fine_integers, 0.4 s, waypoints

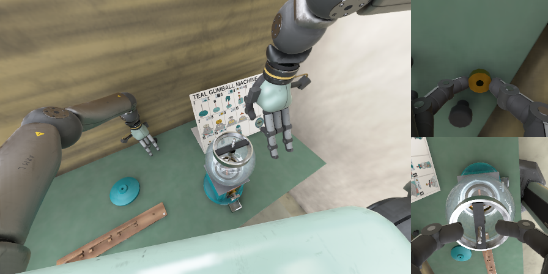R 379 -203 407, 1 0 -100, -97 -24 -1, 33, tips 0 -26 129, 23 98 133, 0 24 131, -23 100 132. L 665 233 19, 0 -1 -100, 79 61 -1, 21, tips 0 20 144, 23 -80 144, 0 -18 146, -23 -82 143. Base. Camera 125 -13 726, 59 -10 -80, -17 -99 0
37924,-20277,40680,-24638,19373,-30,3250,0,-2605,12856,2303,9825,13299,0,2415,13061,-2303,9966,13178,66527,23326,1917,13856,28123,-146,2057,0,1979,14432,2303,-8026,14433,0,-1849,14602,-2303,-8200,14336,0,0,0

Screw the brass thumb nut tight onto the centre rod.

37879,-20295,40734,-24628,19368,34,3323,0,-2583,12855,2303,10246,12893,0,2425,13053,-2303,10404,12760,66527,23326,3517,13960,28182,11,611,0,525,13947,2303,-7889,14505,0,295,13716,-2303,-7924,14489,-46,-86,-4
